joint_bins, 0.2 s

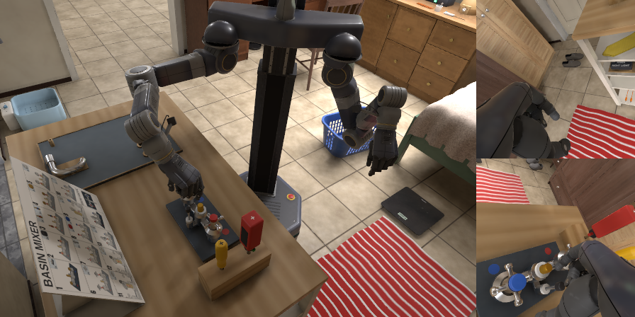R joints 42 88 -78 62 109 -81 -63, 580 -213 978, 5 -9 -99, 16 98 -8, 45, tips 15 4 126, 15 86 125, 6 43 74, -10 40 66, -21 39 60. L joints 80 32 -38 131 47 -113 -5, 345 350 956, 0 0 -100, -100 0 0, 18, tips 15 -24 125, 15 -69 125, 6 -44 74, -10 -40 66, -22 -39 59. Torso joints 539. Base. Camera 1145 0 1693, -71 -8 -70, -16 99 4

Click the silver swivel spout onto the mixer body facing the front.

150 133 120 150 117 141 148 97 128 133 128 128 121 128 128 128 128 128 128 128 128 128 128 128 127 128 128 127 129 127 46 128 128 128 128 128 128 128 128 128 128 128 128 128 128 128 129 128 128 128
